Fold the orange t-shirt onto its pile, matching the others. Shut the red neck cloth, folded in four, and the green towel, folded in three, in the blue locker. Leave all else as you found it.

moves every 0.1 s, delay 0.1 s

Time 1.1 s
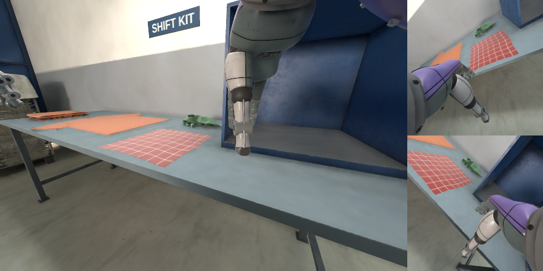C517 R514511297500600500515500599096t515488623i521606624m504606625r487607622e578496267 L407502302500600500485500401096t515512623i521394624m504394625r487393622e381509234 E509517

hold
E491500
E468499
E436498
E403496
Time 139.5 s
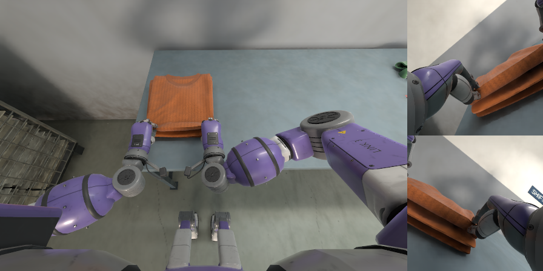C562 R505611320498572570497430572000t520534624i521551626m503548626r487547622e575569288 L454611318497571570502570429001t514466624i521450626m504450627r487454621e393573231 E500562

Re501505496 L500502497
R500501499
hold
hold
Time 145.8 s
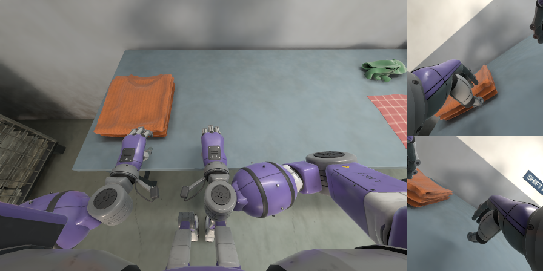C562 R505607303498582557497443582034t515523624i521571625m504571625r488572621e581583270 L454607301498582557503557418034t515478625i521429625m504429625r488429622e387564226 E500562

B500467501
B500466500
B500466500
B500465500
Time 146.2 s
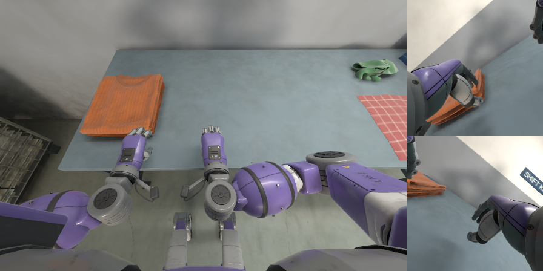C562 R505607303498582557497443582034t515523624i521571625m504571625r488572621e581583270 L454607301498582557503557418034t515478625i521429625m504429625r488429622e387564226 E500562

B500464501
B500463501
B500463500
B500462500
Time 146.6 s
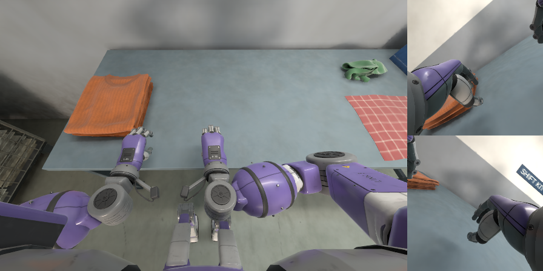C562 R505607303498582557497443582034t515523624i521571625m504571625r488572621e581583270 L454607301498582557503557418034t515478625i521429625m504429625r488429622e387564226 E500562

B500461501
B500461501
B500460500
B500461500
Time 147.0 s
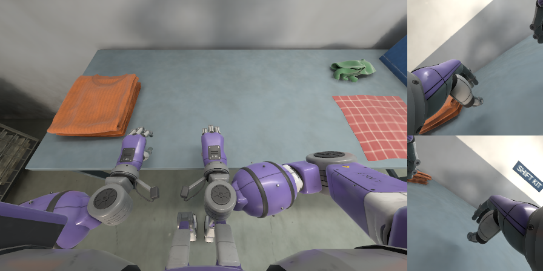C562 R505607303498582557497443582034t515523624i521571625m504571625r488572621e581583270 L454607301498582557503557418034t515478625i521429625m504429625r488429622e387564226 E500562

B500461501
B500460501
B500460500
B500459500
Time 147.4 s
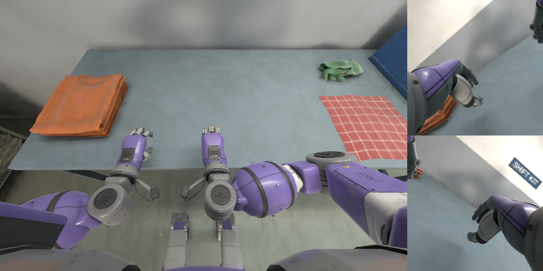C562 R505607303498582557497443582034t515523624i521571625m504571625r488572621e581583270 L454607301498582557503557418034t515478625i521429625m504429625r488429622e387564226 E500562

B500458501
B500458501
B499459500
B499459500
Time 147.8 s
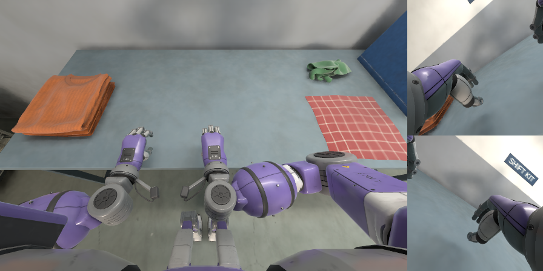C562 R505607303498582557497443582034t515523624i521571625m504571625r488572621e581583270 L454607301498582557503557418034t515478625i521429625m504429625r488429622e387564226 E500562

B500459501
B500458501
B500458501
B500458500
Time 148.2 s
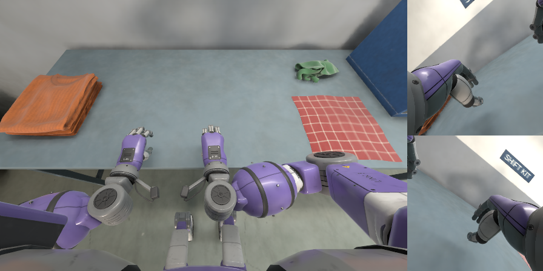C562 R505607303498582557497443582034t515523624i521571625m504571625r488572621e581583270 L454607301498582557503557418034t515478625i521429625m504429625r488429622e387564226 E500562

B500458500
B500458501
B500458501
B500458500
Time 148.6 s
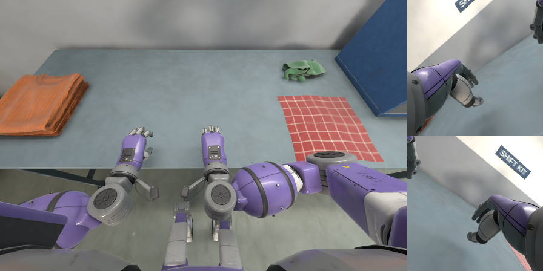C562 R505607303498582557497443582034t515523624i521571625m504571625r488572621e581583270 L454607301498582557503557418034t515478625i521429625m504429625r488429622e387564226 E500562

B500458500
B500459501
B500460501
B500460500
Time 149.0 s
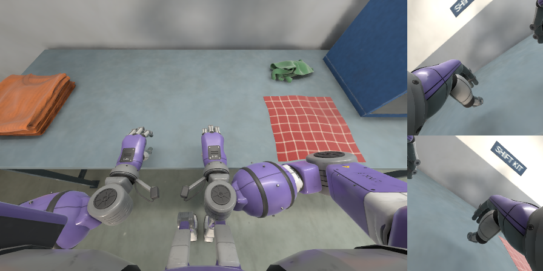C562 R505607303498582557497443582034t515523624i521571625m504571625r488572621e581583270 L454607301498582557503557418034t515478625i521429625m504429625r488429622e387564226 E500562

B500460500
B500461501
B500462501
B500461501
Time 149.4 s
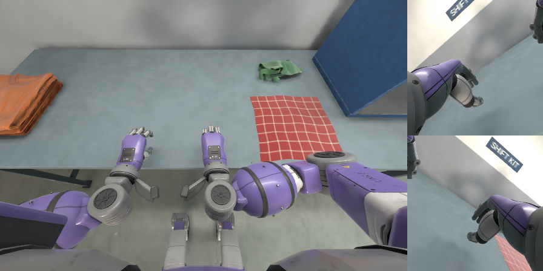C562 R505607303498582557497443582034t515523624i521571625m504571625r488572621e581583270 L454607301498582557503557418034t515478625i521429625m504429625r488429622e387564226 E500562

B500461500
B500462500
B500464500
B499465501
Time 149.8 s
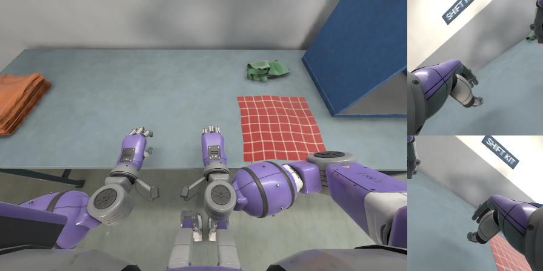C562 R505607303498582557497443582034t515523624i521571625m504571625r488572621e581583270 L454607301498582557503557418034t515478625i521429625m504429625r488429622e387564226 E500562

B499464501
B500464501
B500465500
B500467500
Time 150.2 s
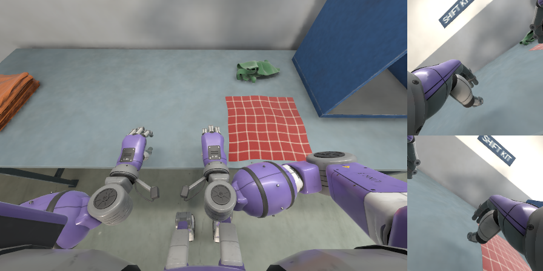C562 R505607303498582558497442582034t515523624i521571625m504571625r488572621e581583270 L454607301498582557503557418034t515478625i521429625m504429625r488429622e387564226 E500562

B500468500
B500468501
B500469501
B500470500
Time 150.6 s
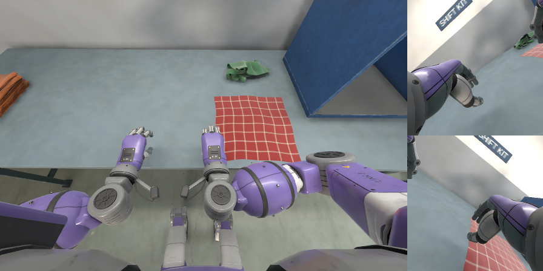C562 R505607303498582557497443582034t515523624i521571625m504571625r488572621e581583270 L454607301498582557503557418034t515478625i521429625m504429625r488429622e387564226 E500562

B500471500
B500472500
B500472501
B500473501
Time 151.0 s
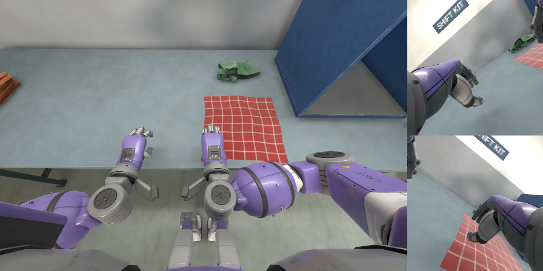C562 R505607303498582557497443582034t515523624i521571625m504571625r488572621e581583270 L454607301498582557503557418034t515478625i521429625m504429625r488429622e387564226 E500562

B500474500
B500475500
B500476500
B500478500
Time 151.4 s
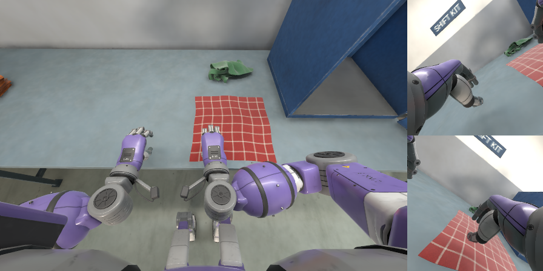C562 R505607303498582557497443582034t515523624i521571625m504571625r488572621e581583270 L454607301498582557503557418034t515478625i521429625m504429625r488429622e387564226 E500562

B500479500
B500480501
B500481501
B500482500
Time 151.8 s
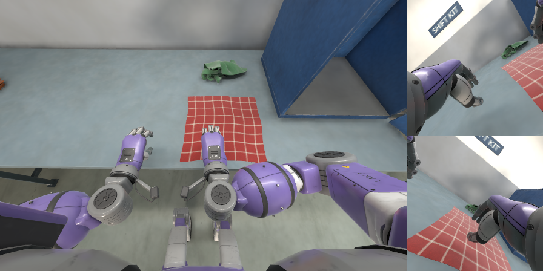C562 R505607303498582557497443582034t515523624i521571625m504571625r488572621e581583270 L454607301498582557503557418034t515478625i521429625m504429625r488429622e387564226 E500562

B500483500
B500484500
B500485500
B500486500
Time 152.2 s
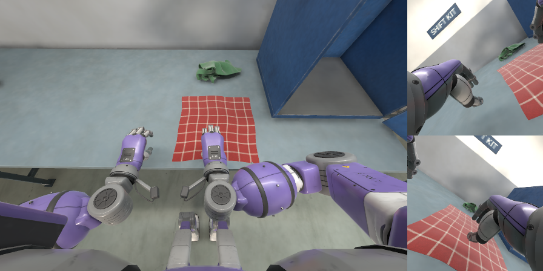C562 R505607303498582557497443582034t515523624i521571625m504571625r488572621e581583270 L454607301498582557503557418034t515478625i521429625m504429625r488429622e387564226 E500562

B500488500
B500489500
B500490500
B500492500
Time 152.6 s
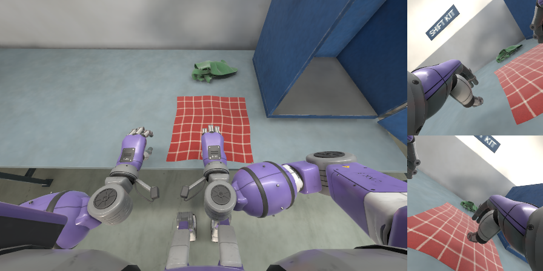C562 R505607303498582557497443582034t515523624i521571625m504571625r488572621e581583270 L454607301498582557503557418034t515478625i521429625m504429625r488429622e387564226 E500562

B500493500
B500494500
B500495500
B500496500
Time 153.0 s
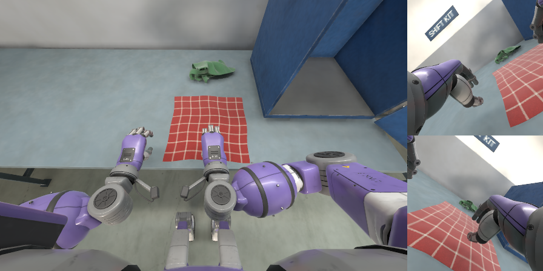C562 R505607303498582557497443582034t515523624i521571625m504571625r488572621e581583270 L454607301498582557503557418034t515478625i521429625m504429625r488429622e387564226 E500562

hold
hold
hold
R505500507498500500500t500502500i500497500m500498500r500498500e508498496 L502500509498500500500t500497500i500501500r500502500
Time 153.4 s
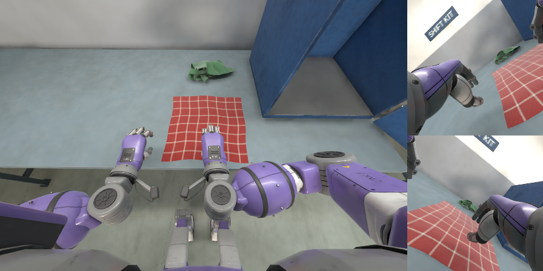C562 R505607303498582557497443582034t515523624i521571625m504571625r488572621e581583270 L454607301498582557503557418034t515478625i521429625m504429625r488429622e387564226 E500562

R513500516496500500500t500507499m500499500e516495493 L505500518496500500500t500493498i500504499m500502499
R520500525493501500500t500501500i500499500 L507500529493501500500t500498500i500502500m500502500
R524500532491501500500t500505500i500498500m500499500 L508500536491501500500
R525500534491500500500t501513497i499492498m500495499 L508500539491501500500
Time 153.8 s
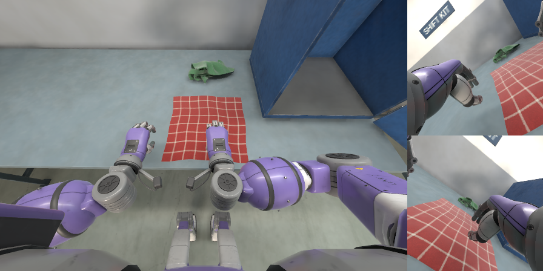C562 R510607309499585552498448585028t515527624i521569625m504570625r488570621e587581269 L456607308498585552503552415027t515473624i521432625m504430625r488430622e389567230 E500562

R525500534491500500500t500502500i500499500m499500500 L509500538491501500500
R524500534491501500500t500495501i500502501e520475508 L509500538491501499500e514509534
R523501534491501500500m500502501e516476509 L509501537491501499500e514506535
R522501535491501500500e513478508 L508501537491501500500e515505535
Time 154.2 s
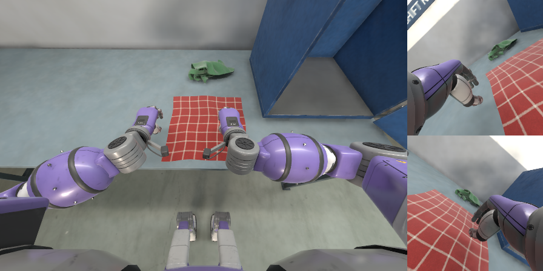C562 R521608323499592540498460592022t515530623i521567625m504568625r488570621e597571271 L460608324499592540502540408029t515476625i521431625m504431625r488430622e395573244 E500562

R521502533491501500500e510481507 L508502535491501500500e517504533
R520502533491501500500 L508502535491501499500e517502532
R520502534490501500500 L508502535491501499500e519500532
R518504534491500500500 L507504535491500500500e520499531
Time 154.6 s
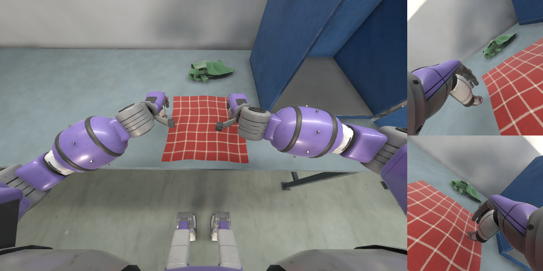C562 R530609337500596527499473596029t515525624i521569626m504569625r488570621e601562275 L463609340500596527501527404029t515476625i521431625m504431625r488430622e402575258 E500562

R517507533492500500500 L507507534492500500500
R516513533492500500500 L507513532492500500500
R515517533492500500500 L507517532492500500500
R514521534492500500500 L507521532492500500500
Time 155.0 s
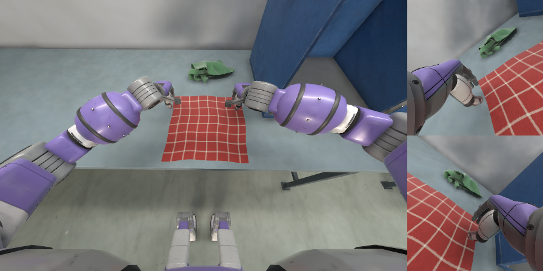C562 R537612351500599514500486599029t515525624i521569626m504569625r488570621e601558279 L466612354500599514500514401029t515476625i521431625m504431625r488430622e411574271 E500562

R512522531492500500500 L506522529493500500500
R510519526494500500500 L504520524494500500500
R507514518496500500500 L503514517496500500500
R504507510 L502507509
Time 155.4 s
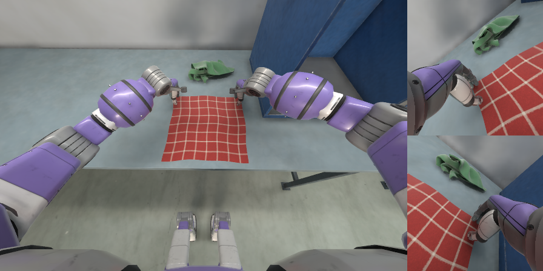C562 R543621364500600502500498600029t515525624i521569626m504569625r488570621e594558285 L469621366500600502500502400029t515476625i521431625m504431625r488430622e422574280 E500562

R501502503 L500502502500500500500
hold
hold
R500501500 L500501501
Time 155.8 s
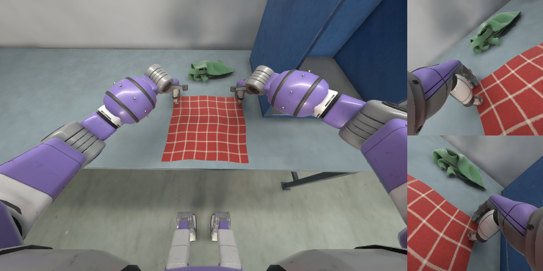C562 R544623367500600500500500600029t515525624i521569626m504569625r488570621e592558286 L469623368500600500500500400029t515476625i521431625m504431625r488430622e425573282 E500562

R500502500e499497502 L500502501
R500503501 L501503501
R500502501 L501503501
hold
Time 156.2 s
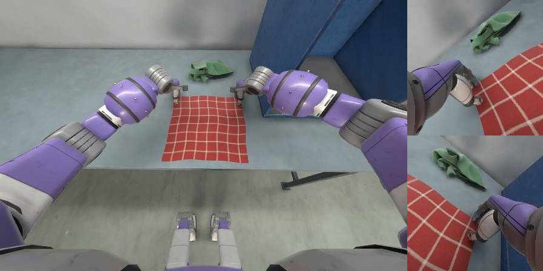C562 R544624367500600500500500600029t515525624i521569626m504569625r488570621e592558287 L469624369500600500500500400029t515476625i521431625m504431625r488430622e425574283 E500562

hold
R500500500
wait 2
R500502500 L500501500
R500503500 L500503500
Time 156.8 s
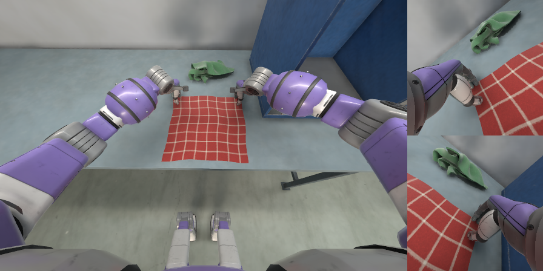C562 R543625367500600500500500600029t515525624i521569626m504569625r488570621e592558287 L470625369500600500500500400029t515476625i521431625m504431625r488430622e425574283 E500562

R500503500 L500503500
R500503500 L500503500
L500504500
R500504500
Lt500499499
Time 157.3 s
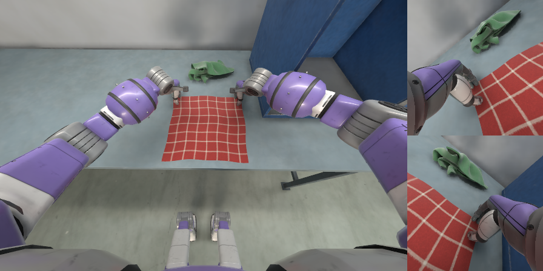C562 R543625368500600501500499600029t515524624i521568626m504569625r488570621e591558287 L469625369500600500500500400029t515476625i521431625m504431625r488430622e426574283 E500562

Ri500501500
R500503500 L500503500
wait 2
R500503498t500505500i500495500m500495500r500496500 L500503498t500497500i500505500m500505500r500505500
R500503496 L500503496
R500503494t500505500i500495500m500495500r500496500 L500503494m500505500r500505500
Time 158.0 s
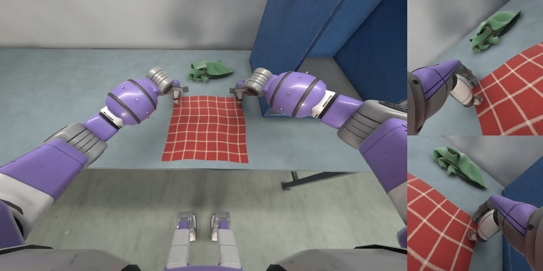C562 R543625367500600500500500600025t515526624i521567625m504566625r488568621e591558287 L470625369500600501500501400025t515473624i521433625m504433625r488433622e426574282 E500562

R501503493t501505500i500495500m500495500r500496500 L500503493t500497501i500505500m500505500r500505500
R501503494i500495500m500495500r500496500 L500504494i500505500m500505500r500505500
Rt500503500i500495500m500495500r500496500 Lt500497500m500505500r500505500
Rt500503500i500495500m500495500r500496500 L499504498t500496500i500505500m500505500r500505500
